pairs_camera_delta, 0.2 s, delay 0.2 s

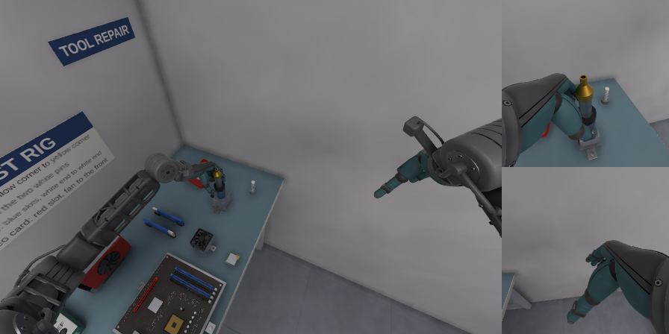R 315 32 461, -24 51 82, 78 -40 48, 96, tips 15 -12 123, 21 106 124, 4 106 125, -13 107 122. L -116 67 752, 46 71 53, -35 69 -63, 32, tips 15 -14 124, 15 -79 125, 6 -43 73, -10 -40 65. Base. Camera 1527, 0 -67 -75

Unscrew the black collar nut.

R: position x=+1 y=+0 z=+0 | L: position x=+0 y=-2 z=+1 rotation rx=-0.6 ry=+30.7 rz=+33.3 grip=-7 thumb thumb_x=+0 thumb_y=-5 thumb_z=+0 index index_x=+0 index_y=+5 index_z=+0 middle middle_x=+0 middle_y=+0 middle_z=+1 ring ring_x=+0 ring_y=+0 ring_z=+0 | base forward=+0 left=+0 turn_left=+0.0
